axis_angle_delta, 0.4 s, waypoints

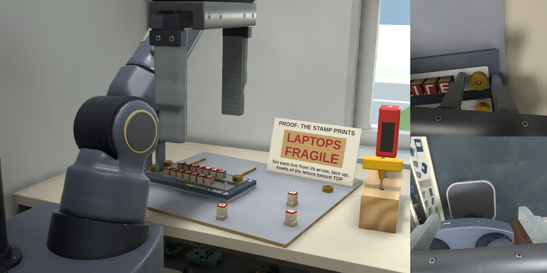R 363 -98 338, 0 0 -100, 0 -100 0, 110. L -96 579 46, 0 -1 -100, -94 35 0, 35. Base. Camera 553 -505 427, -41 88 -24, 90 43 1

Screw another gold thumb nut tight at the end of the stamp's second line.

right position: 0.0 0.0 0.0
left position: 0.1 0.0 0.0; rotation: 0.00 0.01 1.00 37.0; gripper: 1.3
base: 0.0 0.0 0.0
